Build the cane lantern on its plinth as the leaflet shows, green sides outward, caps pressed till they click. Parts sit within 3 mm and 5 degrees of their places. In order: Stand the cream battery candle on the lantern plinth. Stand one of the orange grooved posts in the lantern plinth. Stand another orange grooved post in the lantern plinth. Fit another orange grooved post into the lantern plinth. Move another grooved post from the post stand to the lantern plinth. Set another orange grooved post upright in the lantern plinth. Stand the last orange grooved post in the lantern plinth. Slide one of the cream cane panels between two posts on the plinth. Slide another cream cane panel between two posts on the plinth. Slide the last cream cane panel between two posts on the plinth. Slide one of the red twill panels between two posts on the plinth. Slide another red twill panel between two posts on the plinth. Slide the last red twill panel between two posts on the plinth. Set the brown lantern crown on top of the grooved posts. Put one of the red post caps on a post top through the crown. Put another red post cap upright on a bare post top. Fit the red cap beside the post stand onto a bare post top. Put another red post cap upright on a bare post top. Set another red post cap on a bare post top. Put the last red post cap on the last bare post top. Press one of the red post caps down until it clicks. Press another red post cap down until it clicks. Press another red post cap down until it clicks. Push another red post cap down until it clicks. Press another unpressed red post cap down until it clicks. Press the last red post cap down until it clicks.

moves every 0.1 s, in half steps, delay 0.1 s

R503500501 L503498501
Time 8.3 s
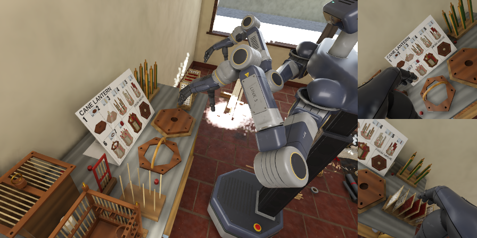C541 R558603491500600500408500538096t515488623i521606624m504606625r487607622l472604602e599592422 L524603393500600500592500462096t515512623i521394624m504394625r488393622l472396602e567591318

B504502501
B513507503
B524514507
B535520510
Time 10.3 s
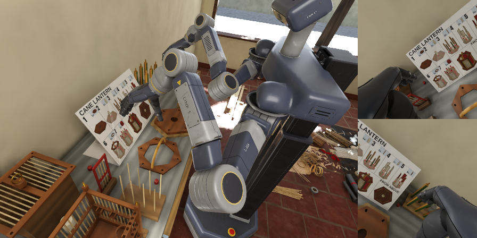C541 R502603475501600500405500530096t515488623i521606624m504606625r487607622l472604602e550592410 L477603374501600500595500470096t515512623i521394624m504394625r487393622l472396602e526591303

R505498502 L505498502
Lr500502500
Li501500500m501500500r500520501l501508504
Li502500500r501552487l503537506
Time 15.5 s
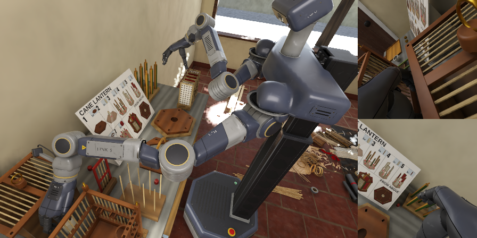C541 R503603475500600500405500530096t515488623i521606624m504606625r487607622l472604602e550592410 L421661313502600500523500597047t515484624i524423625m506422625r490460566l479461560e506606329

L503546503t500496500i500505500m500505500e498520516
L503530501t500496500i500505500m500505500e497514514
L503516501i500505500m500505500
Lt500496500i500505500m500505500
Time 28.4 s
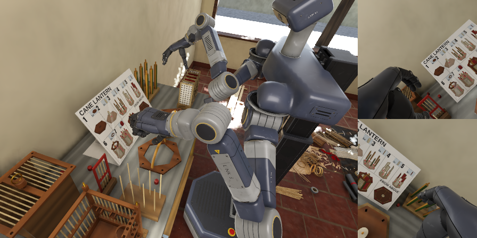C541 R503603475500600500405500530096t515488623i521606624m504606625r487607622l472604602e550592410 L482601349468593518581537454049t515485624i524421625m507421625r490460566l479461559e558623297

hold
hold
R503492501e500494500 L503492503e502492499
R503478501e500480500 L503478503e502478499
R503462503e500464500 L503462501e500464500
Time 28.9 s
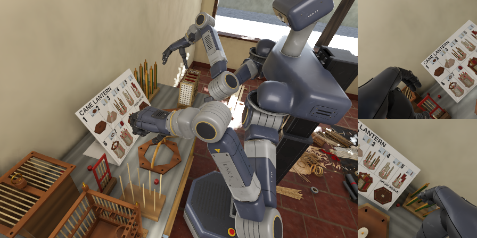C541 R503602475500600500405500530096t515488623i521606624m504606625r487607622l472604602e550592410 L482600349468593518581537454049t515485624i524421625m507421625r490460566l479461559e558622296

R503450503e498454501 L503450501e497454499
R503446501e498452501 L503444501e495448498
R503452501e500454500 L503450501e497452499
R503454501e500456500 L503454501e497456499
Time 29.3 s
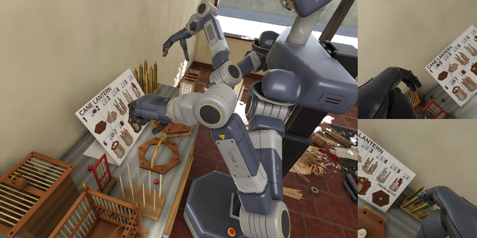C541 R503591475500600500405500530096t515488623i521606624m504606625r487607622l472604602e549582410 L482589349468593518581537454049t515485624i524421625m507421625r490460566l479461559e557612296

R503460501e500462500 L503460501e500462500
R503462501e500464500 L503460503e501464502
R504462500e502462499 L503460503e501464502
R505470502e503466497 L503468503e504468505
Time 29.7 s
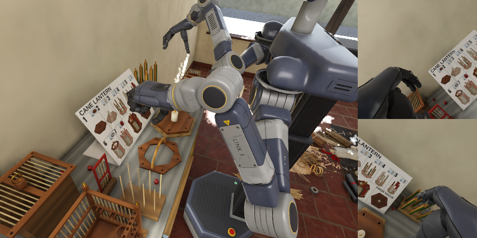C541 R503581475500600500405500530096t515488623i521606624m504606625r487607622l472604602e549571410 L482579349468593518581537454049t515485624i524421625m507421625r490460566l479461559e557601296

R503484503e503480497 L503484501e506484504
hold
hold
L503496501
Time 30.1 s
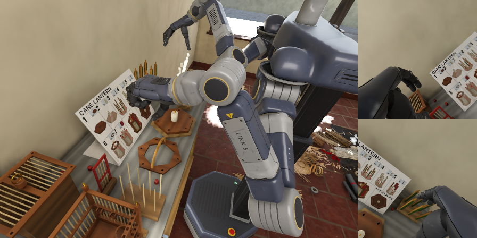C541 R503579475500600500405500530096t515488623i521606624m504606625r487607622l472604602e550568410 L482578349468593518581537454049t515485624i524421625m507421625r490460566l479461559e558599297

hold
hold
B500496500
B500485500
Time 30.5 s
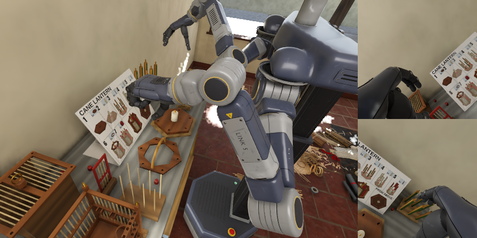C541 R503579475500600500405500530096t515488623i521606624m504606625r487607622l472604602e550568410 L482578349468593518581537454049t515485624i524421625m507421625r490460566l479461559e558599296

B501472500
B501460501
L507494517 B501450501
B501442500
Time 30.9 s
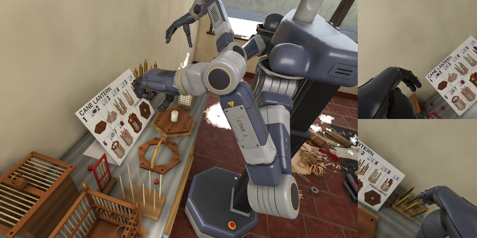C541 R507579491500600500405500530096t515488623i521606624m504606625r487607622l472604602e554568426 L487578365468593518581537454049t515485624i524421625m507421625r490460566l479461559e563598312

B501438500
B501438501
B502441501
B502446500
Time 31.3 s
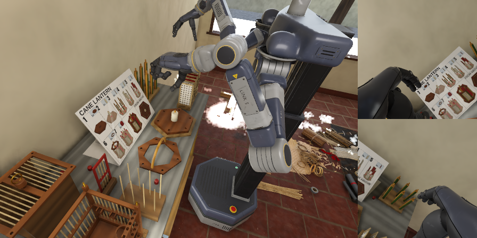C541 R515579517500600500405500530096t515488623i521606624m504606625r487607622l472604602e562568452 L495577391468593518581537454049t515485624i524421625m507421625r490460566l479461559e571599338

B501454500
B500465500
B501477501
B501489501
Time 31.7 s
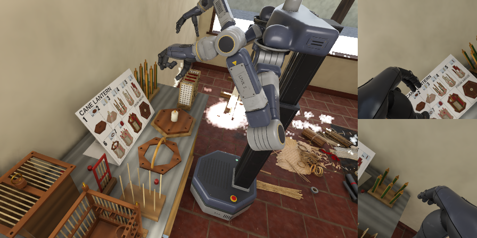C541 R518579531501600500405501530096t515488623i521606624m504606625r487607622l472604602e566568465 L497578406468593518581537454049t515485624i524421625m507421625r490460566l479461559e575599352

hold
hold
hold
hold
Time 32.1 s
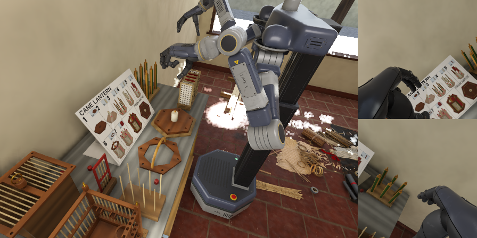C541 R519579532500600500405500530096t515488623i521606624m504606625r487607622l472604602e567567468 L499577406467593518581537455049t515485624i524421625m507421625r490460566l479461559e576598354

R502502506
hold
hold
hold
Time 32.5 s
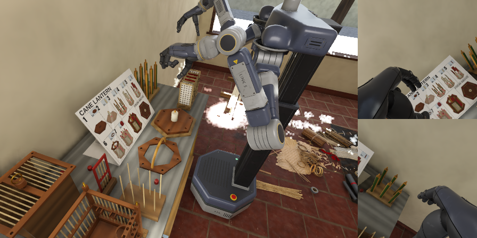C541 R519579532500600500405500530096t515488623i521606624m504606625r487607622l472604602e567567468 L499578407468593518581537454049t515485624i524421625m507421625r490460566l479461559e576598354

hold
L498508525499502498500t500496500i500503500m500503500
L490518554499506498500t500495500i500505500m500505500
L482526580497510497500t500495500
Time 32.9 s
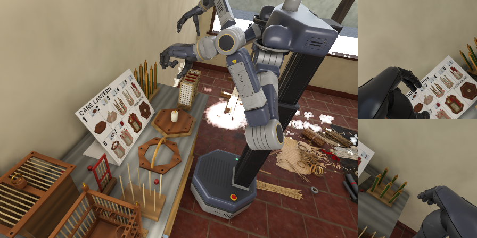C541 R519579532500600500405500530096t515488623i521606624m504606625r487607622l472604602e567567467 L498579410469593518581536453045t515484624i524423625m507423625r490460566l479461559e575598354

L476532597496512495500t500496500i500504500m500505500
L473538609496514495500t500496500i500504500e425492523
L472540614496518495500t500499500i500501500m500501500e420488532
L471540617495524493500t500494499i499503500m500503499r500499498l500500499
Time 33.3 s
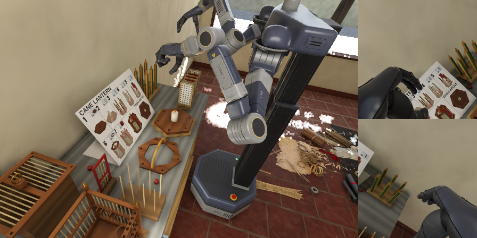C541 R519579532500600500405500530096t515488623i521606624m504606625r487607622l472604602e567567468 L491588434475595518576531442035t515478624i524429625m507429625r490460566l479461559e557595359

L470540619492528492500t500499500i499500500m500501500r499500500l500501500
L470540619490530491500t500494499i500503500m500503500r500500499l500500499
L470540619489534489500t500499500i501500500m499500500r500500501l501500501e412478570
L470542619487534490500t500502500m500499500e418478578
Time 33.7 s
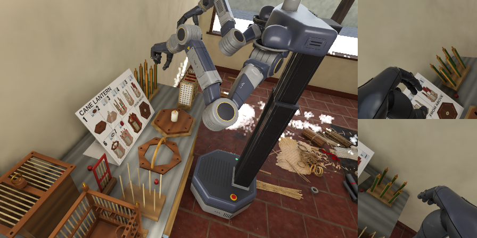C541 R519579532500600500405500530096t515488623i521606624m504606625r487607622l472604602e567567467 L485596457485598516565522427029t515474624i523430625m507431625r490460565l478461559e541593368

L470542619488534492500e425482589
L470540619489534494500e433484598
L470540619489532494500e441484607
L470542619490528496500e451486614
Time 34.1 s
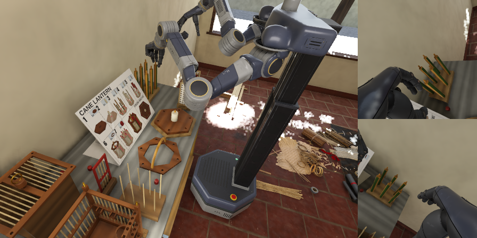C541 R519579532500600500405500530096t515488623i521606624m504606625r487607622l472604602e567567467 L478605482495599509544510411032t515477624i524430625m507429625r490460566l479461560e524587387

L470542619490524498500e463488618
L471540617493520499500e474490624
L472540614495516498500e486486625
L477538599496512500500
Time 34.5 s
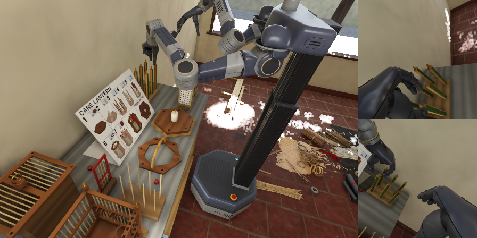C541 R519579532500600500405500530096t515488623i521606624m504606625r487607622l472604602e567568467 L470615511500600501527501404032t515477624i524430625m507429625r490460566l479461560e514582420

L483534577496510502500
R504500500 L489530546
L497528519
L502520504
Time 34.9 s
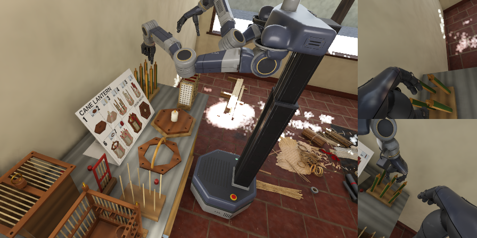C541 R519579532500600500405500530096t515488623i521606624m504606625r487607622l472604602e567568467 L467621522500600499522499403033t515477624i524430625m507429625r490460566l479461560e515580433

L504506500
hold
hold
L504524500
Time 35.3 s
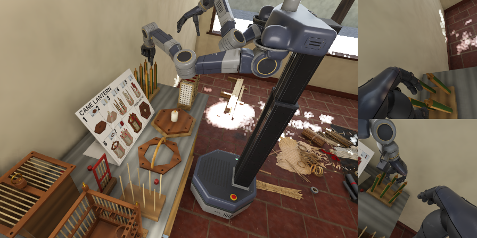C541 R519579532500600500405500530096t515488623i521606624m504606625r487607622l472604602e567568467 L467623522500600500523500403033t515477624i524430625m507429625r490460566l479461560e515582434

L506546499t500497500i500503500m500503500
L506556499i500504500m500504500
L504554498t500497500m500504500
L504542498t500497500i500504500m500504500
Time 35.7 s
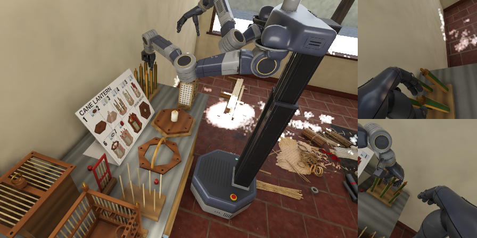C541 R519579532500600500405500530096t515488623i521606624m504606625r487607622l472604602e567568467 L467634522500600500523500403026t515474624i524433625m507433625r490460566l479461560e517588434

L506528499i500504500m500504500
L506514499t499498500i500504500m500504500
Lt499497500i500504500m500504500
Li500504500m500504500
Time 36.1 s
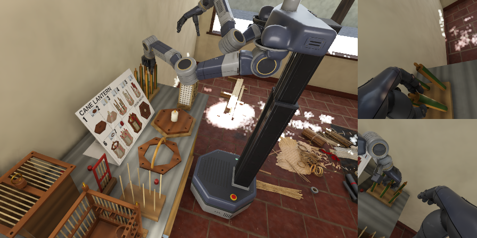C541 R519579532500600500405500530096t515488623i521606624m504606625r487607622l472604602e567568467 L467638522500600500523500403020t515472624i524437625m507437625r490460566l479461560e518590434

Lt500497500i500504500m500504500
Lt500501500i499505500m500505500
Lt501498500i499501500m500501500
Lt501492498i499501499m499501499r500500498l500500498
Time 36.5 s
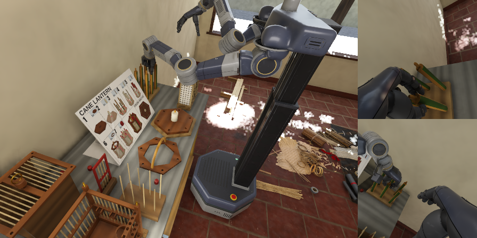C541 R519579532500600500405500530096t515488623i521606624m504606625r487607622l472604602e567568467 L467638522500600500523500403016t515473624i524441626m507441625r490460566l479461560e518590434

Lt501487497i499502499m499502498r500500497
Li499504498m500504498r500500497l500500497
Li499507498m500506498r500500497
Lr500500497l501499498
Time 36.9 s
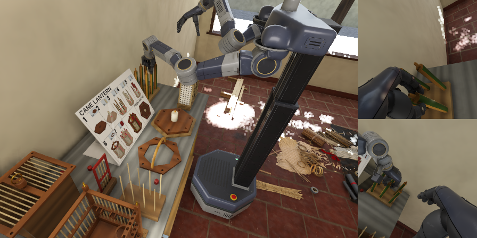C541 R519579532500600500405500530096t515488623i521606624m504606625r487607622l472604602e567568467 L467638522500600500523500403014t515469624i524440625m506440625r490460563l479461557e518590434

L506500499r500500497l501499498
Li499506498m500505498r500500497l500499498
hold
Lt500490497r500499497l500500498
hold
L506490499l500499498e496488506
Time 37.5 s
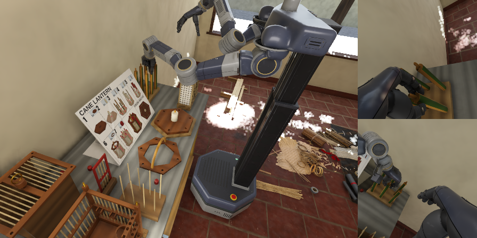C541 R519579532500600500405500530096t515488623i521606624m504606625r487607622l472604602e567568467 L467638522500600500523500403014t515470624i524441625m506441625r490460559l479459554e518590434

L506474499
L507458497r499499499l500499499
L514448487500502500500
L528442469500504500500
